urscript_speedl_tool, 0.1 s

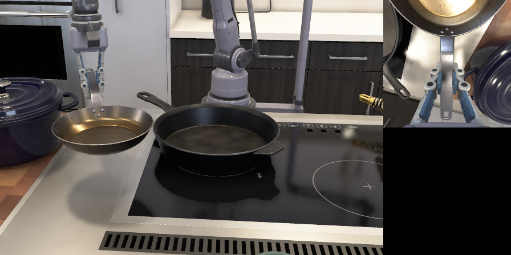R -223 337 961, 1 100 -5, -95 0 -30, 15. Camera 479, 0 41 91, 100 0 0

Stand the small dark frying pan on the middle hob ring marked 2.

speedl(in_tool([0.018, -0.037, -0.034, 0.00, 0.00, 0.00]), a=5)
rq_move(232)
